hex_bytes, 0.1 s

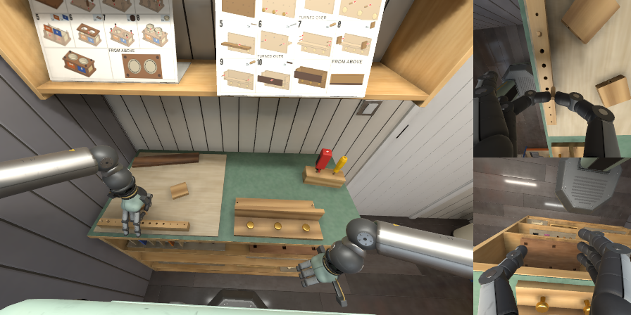R 288 745 116, 0 100 -1, -99 0 -16, 83, tips 0 -51 145, 23 50 147, 0 49 147, -23 50 147. L -373 670 313, -1 100 -3, 20 3 98, 4, tips 0 12 128, 23 -89 140, 0 -9 130, -23 -83 143. Base. Head 2 47. Camera 1646, 0 73 68, 100 0 0

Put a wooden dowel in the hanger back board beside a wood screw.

7FD7FB8028008008005708008008008008008008008008008008008006F488A8138018098E2FF280080080080083082280080080080080E806800800800800800
